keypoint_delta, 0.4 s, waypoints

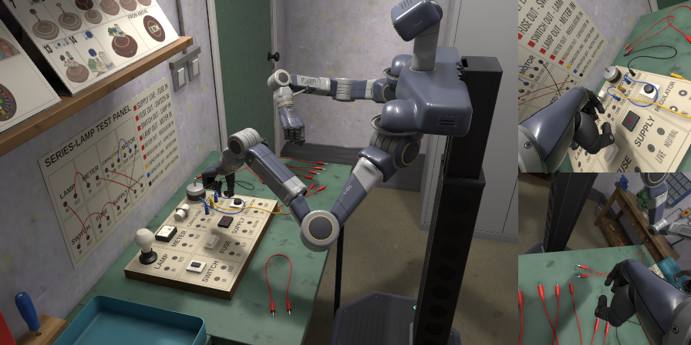R 100 727 1467, -1 100 0, 36 1 -93, 10, tips 17 29 106, 18 65 108, 6 43 74, -10 40 67, -21 39 60. L -148 721 1134, -6 100 -6, 72 0 -69, 9, tips 18 -30 107, 18 -65 108, 6 -44 74, -10 -40 66, -22 -39 60. Base. Camera 874, -2 50 87, 100 5 0

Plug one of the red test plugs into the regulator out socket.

R520534462487501495515500503t500499500i500500500m500500500r500500500l500500500 L500493485518502510511502515t500500500i500500500m500500501r500500500l501499499 B500500500
